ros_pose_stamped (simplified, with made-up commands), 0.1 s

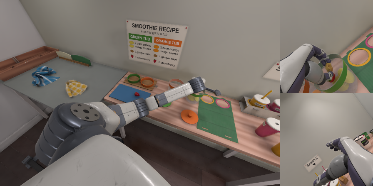R 460 -388 355, 71 70 -2, 66 -66 36, 96, tips 15 -12 123, 21 106 124, 4 106 125, -13 107 122, -28 104 102. L 755 199 94, 34 8 -94, -92 -21 -34, 24, tips 15 -27 124, 24 -65 125, 6 -66 125, -10 -43 56, -22 -42 51. Base. Head 48 45. Camera 104 61 598, 47 53 -71, 74 -67 0
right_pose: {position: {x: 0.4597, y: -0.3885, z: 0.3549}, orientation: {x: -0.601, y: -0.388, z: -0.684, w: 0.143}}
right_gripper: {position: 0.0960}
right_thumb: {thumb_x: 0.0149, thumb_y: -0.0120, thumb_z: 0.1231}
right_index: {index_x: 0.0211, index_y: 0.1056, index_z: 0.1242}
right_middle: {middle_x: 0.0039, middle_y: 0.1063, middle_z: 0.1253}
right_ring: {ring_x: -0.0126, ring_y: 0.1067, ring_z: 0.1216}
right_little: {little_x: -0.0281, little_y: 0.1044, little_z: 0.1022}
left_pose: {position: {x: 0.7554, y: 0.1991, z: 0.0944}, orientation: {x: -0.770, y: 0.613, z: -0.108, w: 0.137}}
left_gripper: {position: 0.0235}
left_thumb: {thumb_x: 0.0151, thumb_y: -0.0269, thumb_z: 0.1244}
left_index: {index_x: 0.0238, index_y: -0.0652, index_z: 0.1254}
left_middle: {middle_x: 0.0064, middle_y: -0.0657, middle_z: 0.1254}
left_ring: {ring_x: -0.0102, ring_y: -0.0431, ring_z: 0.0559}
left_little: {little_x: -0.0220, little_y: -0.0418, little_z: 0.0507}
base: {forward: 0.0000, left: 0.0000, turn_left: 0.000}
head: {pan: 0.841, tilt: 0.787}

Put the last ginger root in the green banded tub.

right_pose: {position: {x: 0.4597, y: -0.3885, z: 0.3550}, orientation: {x: -0.601, y: -0.388, z: -0.684, w: 0.143}}
left_pose: {position: {x: 0.7553, y: 0.1991, z: 0.0945}, orientation: {x: -0.770, y: 0.614, z: -0.108, w: 0.137}}
left_gripper: {position: 0.0295}
left_thumb: {thumb_x: 0.0151, thumb_y: -0.0230, thumb_z: 0.1243}
left_index: {index_x: 0.0238, index_y: -0.0693, index_z: 0.1254}
left_middle: {middle_x: 0.0063, middle_y: -0.0697, middle_z: 0.1253}
left_ring: {ring_x: -0.0104, ring_y: -0.0434, ring_z: 0.0558}
left_little: {little_x: -0.0216, little_y: -0.0418, little_z: 0.0506}
base: {forward: -0.0001, left: 0.0002, turn_left: 0.000}
